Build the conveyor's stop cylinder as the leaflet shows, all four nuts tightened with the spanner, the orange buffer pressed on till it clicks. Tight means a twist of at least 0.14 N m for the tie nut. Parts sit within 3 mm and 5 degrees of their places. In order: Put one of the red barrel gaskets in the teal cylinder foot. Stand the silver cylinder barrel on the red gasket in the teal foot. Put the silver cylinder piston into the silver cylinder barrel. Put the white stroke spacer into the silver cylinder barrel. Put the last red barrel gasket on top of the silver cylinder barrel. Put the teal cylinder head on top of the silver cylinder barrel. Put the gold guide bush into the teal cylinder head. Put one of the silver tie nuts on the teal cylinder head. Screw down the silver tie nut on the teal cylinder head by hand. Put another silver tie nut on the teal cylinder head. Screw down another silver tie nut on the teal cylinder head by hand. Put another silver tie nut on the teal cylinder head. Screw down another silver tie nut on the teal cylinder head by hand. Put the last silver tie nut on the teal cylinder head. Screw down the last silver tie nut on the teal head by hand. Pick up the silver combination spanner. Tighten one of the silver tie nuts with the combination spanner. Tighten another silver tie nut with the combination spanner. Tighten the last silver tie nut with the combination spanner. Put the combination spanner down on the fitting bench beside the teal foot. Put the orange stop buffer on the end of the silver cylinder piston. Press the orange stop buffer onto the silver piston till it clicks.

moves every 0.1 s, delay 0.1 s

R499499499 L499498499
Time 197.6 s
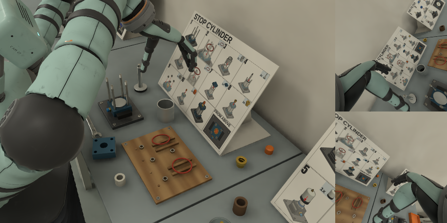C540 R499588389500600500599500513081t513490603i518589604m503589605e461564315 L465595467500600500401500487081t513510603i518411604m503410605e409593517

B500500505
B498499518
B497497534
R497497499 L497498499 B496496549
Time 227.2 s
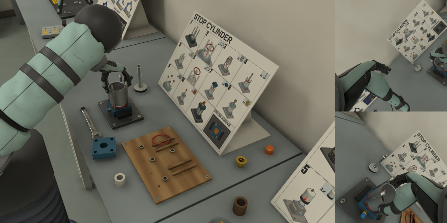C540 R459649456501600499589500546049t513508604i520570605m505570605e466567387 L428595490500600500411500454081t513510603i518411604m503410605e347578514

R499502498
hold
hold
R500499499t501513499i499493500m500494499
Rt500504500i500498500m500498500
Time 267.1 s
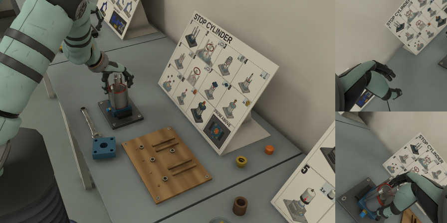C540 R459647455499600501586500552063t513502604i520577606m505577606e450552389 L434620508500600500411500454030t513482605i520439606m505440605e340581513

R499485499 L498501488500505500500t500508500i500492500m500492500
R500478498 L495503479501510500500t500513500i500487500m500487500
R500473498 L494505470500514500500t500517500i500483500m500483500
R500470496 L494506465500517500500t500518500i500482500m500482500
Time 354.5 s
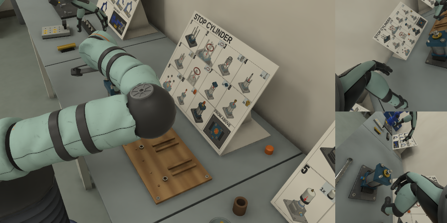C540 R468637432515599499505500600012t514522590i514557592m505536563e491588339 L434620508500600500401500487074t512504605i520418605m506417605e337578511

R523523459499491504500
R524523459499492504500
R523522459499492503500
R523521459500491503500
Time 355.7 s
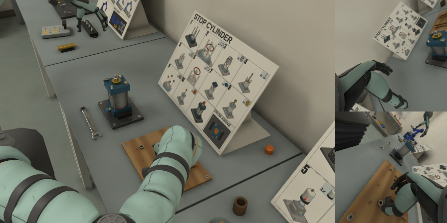C540 R496665382500600501467499594012t514522590i514557592m505536563e479600296 L434620508500600500401500487074t512504605i520418605m506417605e337579511

R502501495499499500500
hold
R499498500
hold
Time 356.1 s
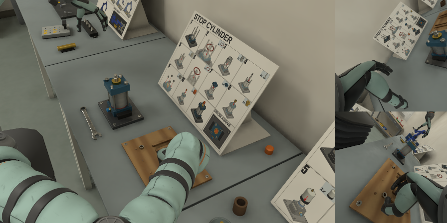C540 R498665380500600500466500594012t514522590i514557592m505536563e478600296 L434620508500600500401500487074t512504605i520418605m506417605e337579511

hold
R499499500
hold
R499499500
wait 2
R499502500500501500500
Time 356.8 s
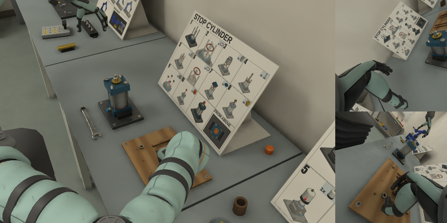C540 R498666381500600500466500594012t514522590i514557592m505536563e479600296 L434620508500600500401500487074t512504605i520418605m506417605e337579511

R499507500
R499510500500501500500
R499511500
R499509500
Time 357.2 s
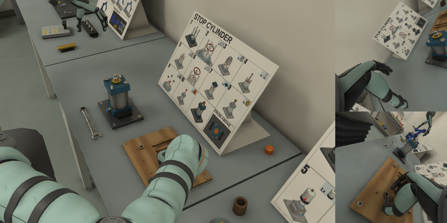C540 R498669381500600500467500594012t514522590i514557592m505536563e479603297 L434620508500600500401500487074t512504605i520418605m506417605e337579511

R499506500
hold
R499500499
R499499499
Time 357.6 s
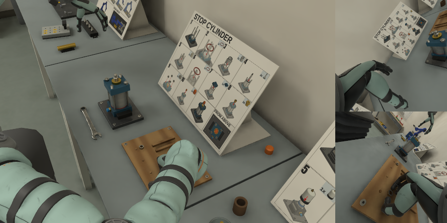C540 R497672381500600500467500594012t514522590i514557591m505536563e479604297 L434620508500600500401500487074t512504605i520418605m506417605e337579511

hold
Ri500501500
hold
hold
R499500500
hold
hold
Ri499501501
Rt500499500
Ri499501502
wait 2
Rt500505500i500496500
R500500499t501505500i501495500
hold
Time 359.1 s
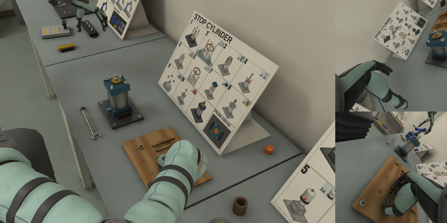C540 R497672381500600500467500594008t514524590i515554591m505536563e479604297 L434620508500600500401500487074t512504605i520418605m506417605e337579511

Ri500496500
R499499499t500502500i500496501
Ri500496501
Rt500502500i501496500
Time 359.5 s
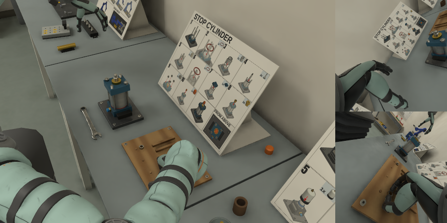C540 R497672381500600500467500594004t515527591i515550592m505536563e479604297 L434620508500600500401500487074t512504605i520418605m506417605e337579511

Rt500500499i500499499m500500499
Rm500500498
hold
Rt500502499i500498500m500500498
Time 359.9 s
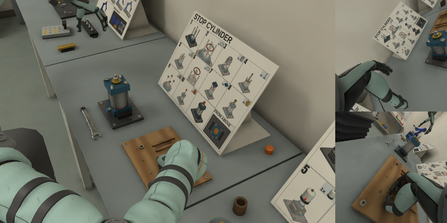C540 R497672381500600500467500594004t515526590i515549591m505536561e479604297 L434620508500600500401500487074t512504605i520418605m506417605e337579511

R499500499t500502500m500500498
Rm500500498
hold
hold
R500499499
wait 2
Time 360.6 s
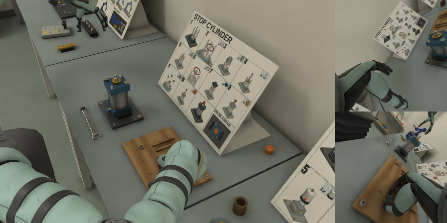C540 R497672381500600500467500594004t515526590i515549591m506536559e479604297 L434620508500600500401500487074t512504605i520418605m506417605e337579511

R499496499
R499491499
R499486500
R498482502500498500500
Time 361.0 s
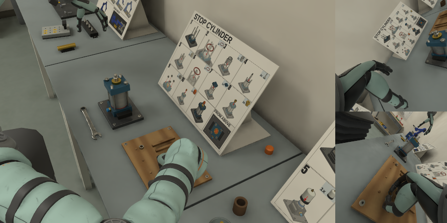C540 R497668381500600500467500594004t515526590i515549592m506536559e479602297 L434620508500600500401500487074t512504605i520418605m506417605e337579511

R495474509500494500500
R492467518500491500500
R487467529500490500500
R483469537500490501500
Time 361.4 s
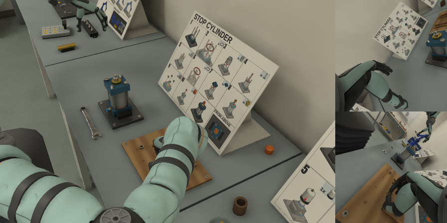C540 R494657389500600500456500590004t515526590i515549592m506536559e482600302 L434620508500600500401500487074t512504605i520418605m506417605e337579511

R481470540500490500500e517495536
R481471541500490500500e516494539
R481471540501490500500e514493541
R481471540501490500500
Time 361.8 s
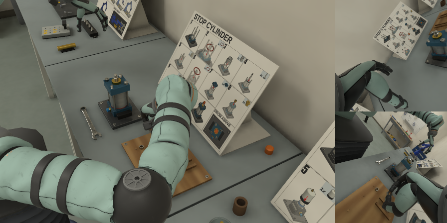C540 R485642410500600500441500581004t515526590i515549592m506536559e489597318 L434620508500600500401500487074t512504605i520418605m506417605e337579511

R481470540501490500500
R481470540501490500500
R481471540500490500500
R481472540500489500500
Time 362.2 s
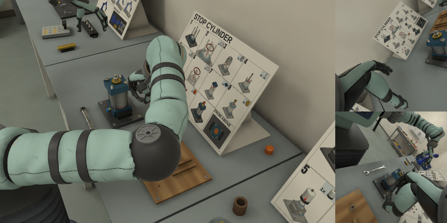C540 R477630428500600499429500570004t515526590i515549592m506536559e492592339 L434620508500600500401500487074t512504605i520418605m506417605e337579511

R480474541501489500500
R480480542501490500500e491491551
R480492543501489500500
R479504544501489499500e484513555
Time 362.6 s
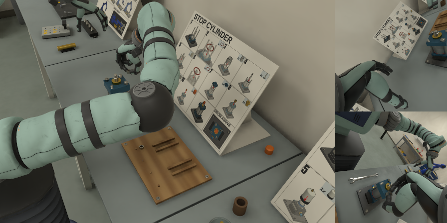C540 R469624446499600499419500558004t515526590i515549592m506536559e488589362 L434620508500600500401500487074t512504605i520418605m506417605e337579511

R480516542501489499500e481522553
R483523538501490500500e477527548
R488525527501492500500
R492523515502494499500
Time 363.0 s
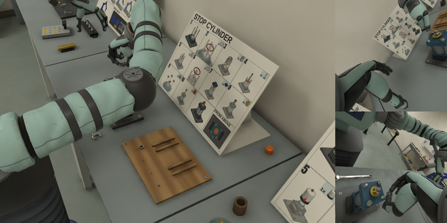C540 R462633463499600499411500545004t515526590i515549592m506536559e479598383 L434620508500600500401500487074t512504605i520418605m506417605e337578511

R496518505502497499500
R500510500
R501505498
R500501498
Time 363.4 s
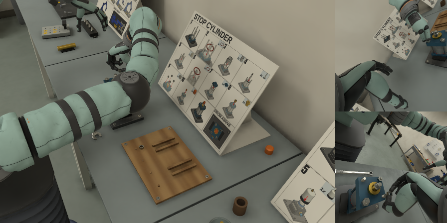C540 R461639464500600500409500542004t515526590i515549592m506536559e478602385 L434620508500600500401500487074t512504605i520418605m506417605e337578511

hold
hold
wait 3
R500498497
hold
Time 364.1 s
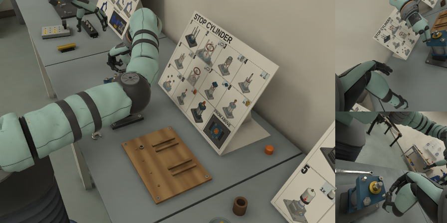C540 R461639464500600500409500542004t515526590i515549592m506536559e478602385 L434620508500600500401500487074t512504605i520418605m506417605e337578511

hold
hold
R498500498
R498502498
R498504498
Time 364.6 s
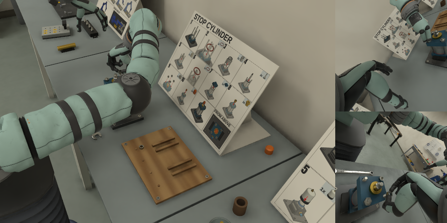C540 R461639464500600500409500542004t515526590i515549592m506536559e478603384 L434620508500600500401500487074t512504605i520418605m506417605e337578511

R498505498500499500500
R499505498
R500504498
Rt501502499i500498499
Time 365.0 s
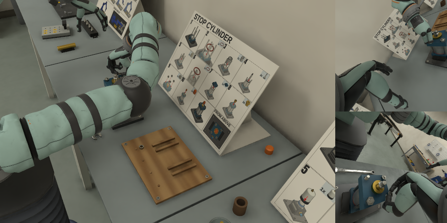C540 R461642464500600500409500542003t515527590i515549592m506536559e478604384 L434620508500600500401500487074t512504605i520418605m506417605e337578511

Rt501502500
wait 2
Rt500501500i500499500
Rt500500499i500500501
Rt500499500i500501500
Rt500498500i500502500
R499499499t500498500i500502499
Rt500498500
Rt500500499i500503500m500500501
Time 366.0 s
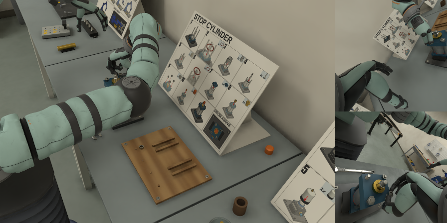C540 R461642464500600500409500542007t515524590i515552591m505536559e478604384 L434620508500600500401500487074t512504605i520418605m506417605e337578511

Rt500501500m500500502
Rm500500503
hold
R499498496
R499499493
R499499492
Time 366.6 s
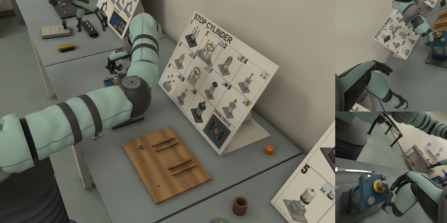C540 R461642463500600500409500542007t515525590i515554592m505536562e479605383 L434620508500600500401500487074t512504605i520418605m506417605e337578511

R498499493
R500499494
R503499495
R506498500m500500501
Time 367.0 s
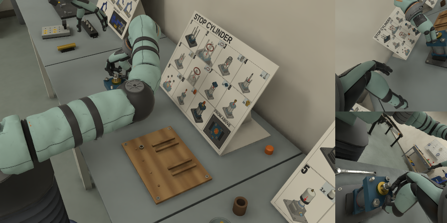C540 R461643461500600500409500542007t515525590i515554592m505536562e480605381 L434620508500600500401500487074t512504605i520418605m506417605e337578511

R509498507
R506499512
R502499515
R495499511i500496499e489503514
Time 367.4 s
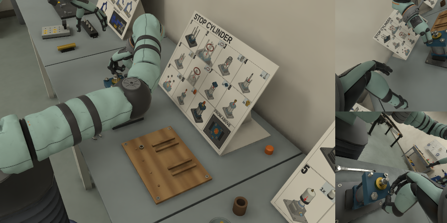C540 R463642466500600500409500541008t515525590i515555592m505536563e476604387 L433620508500600500401500487074t512504605i520418605m506417605e337578511

R488499500e498507502
R487498490e506507493
R491497483
R497498483
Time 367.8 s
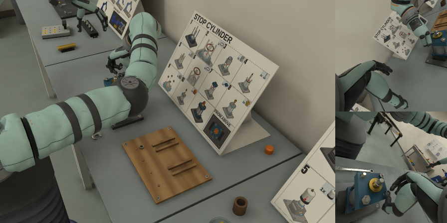C540 R460643465500600500409500542009t512523591i515553592m505536563e478607384 L434621508500600500401500487074t512504605i520418605m506417605e337578511

R505498487t502503499
R510498496
R512499506
R508499513
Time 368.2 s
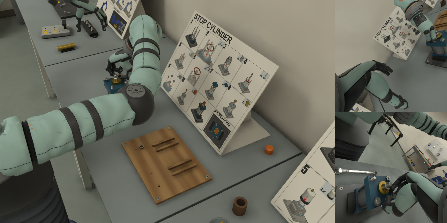C540 R463642462500600500409500541008t515525590i515555592m505536563e479607383 L434620508500600500401500487074t512504605i520418605m506417605e337578511

R502499515i499498499
R495499510
R488498500
R487498491
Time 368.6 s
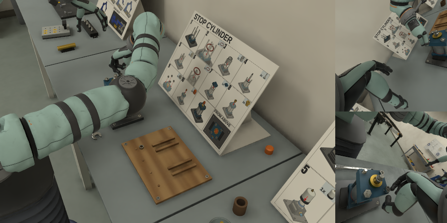C540 R462643467500600500409500541007t515526590i515554592m505536563e476606387 L434621508500600499401500487074t512504605i520418605m506417605e337578511

R491498483
R496498482
R504498488
R511499497
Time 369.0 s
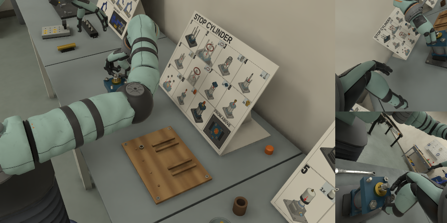C540 R460642461500600501409500542008t514525590i515554591m505536563e480608382 L434620508500600500401500487074t512504605i520418605m506417605e337578511

R512499506
R508499512
R502499515
R495499510
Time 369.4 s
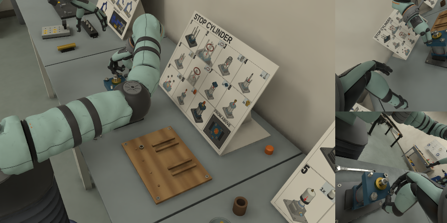C540 R464642465500600500409500541008t515525590i514556592m505536563e476607387 L433620508500600500401500487074t512504605i520418605m506417605e337578511

R488498500
R487498491
R491498483
R496498483
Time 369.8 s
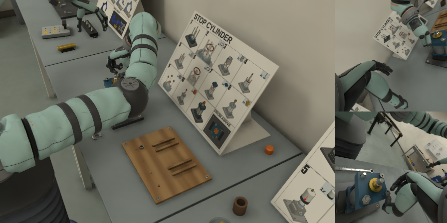C540 R460643463500600500409500542009t513523591i515554591m505536563e478608384 L434620508500600500401500487074t512504605i520418605m506417605e337578511

R504498488
R511498496
R512499506
R508499512
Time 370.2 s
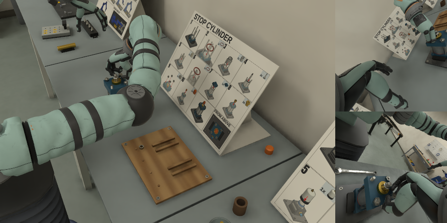C540 R462642461500600500409500541008t515525590i515555592m505536563e479608383 L434620508500600500401500487074t512504605i520418605m506417605e337578511

R503499515
R495500510i501496499
R487499500e499497502
R487497491e506499493
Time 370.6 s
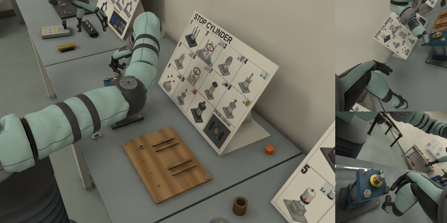C540 R462643467500600500409500542007t515525590i515554592m505536563e476606387 L434621508500600499401500487074t512504605i520418605m506417605e337578511

R491497484
R497498483
R504498487i500501500
R510498496
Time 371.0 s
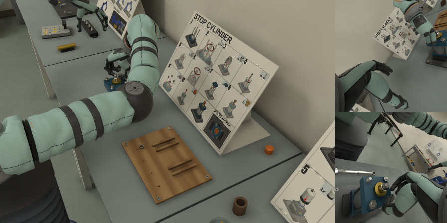C540 R460642461500600501409500542007t514525590i515553591m505536563e480607382 L434620508500600500401500487074t512504605i520418605m506417605e337578511

R512499506
R508499513
R502499515i500496499
R494499510i500495499
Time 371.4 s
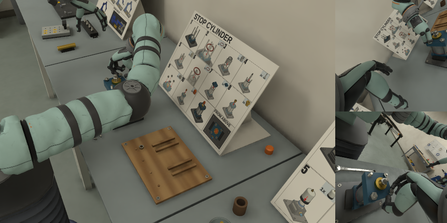C540 R464642465500600500409500541008t515525590i515556592m505536563e476606387 L433620508500600500401500487074t512504605i520418605m506417605e337578511

R488498500i500498499
R487498490
R491498483i500501500
R496498482
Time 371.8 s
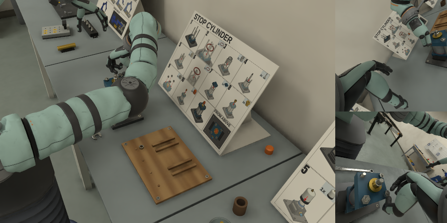C540 R460643464500600500409500542009t512523591i515553591m505536563e478607384 L434620508500600500401500487074t512504605i520418605m506417605e337578511

R504498487t503503499
R511499497t501501500
R512499507
R508499512
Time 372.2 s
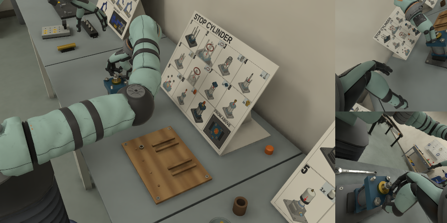C540 R462642462500600500409500541007t515526590i515555592m505536563e479607383 L434620508500600500401500487074t512504605i520418605m506417605e337578511

R503499515
R494499510i500495499
R487498500i500498500
R487498490
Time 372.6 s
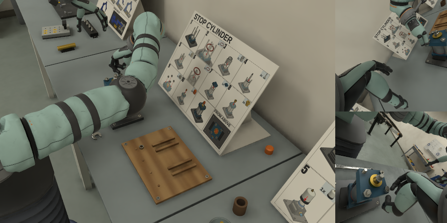C540 R462643467500600500409500541007t515525591i515553592m505536563e476607387 L434621508500600499401500487074t512504605i520418605m506417605e337578511

R491498483e511500486
R493498484e509500488
R496498491
hold
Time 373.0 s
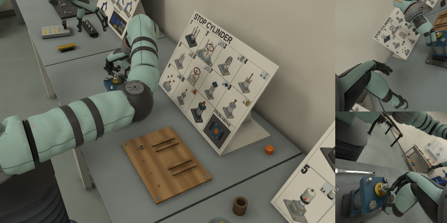C540 R459642462500600501409500542008t515525591i515553592m505536563e480607382 L434620508500600500401500487074t512504605i520418605m506417605e337578511

hold
hold
hold
R505498496
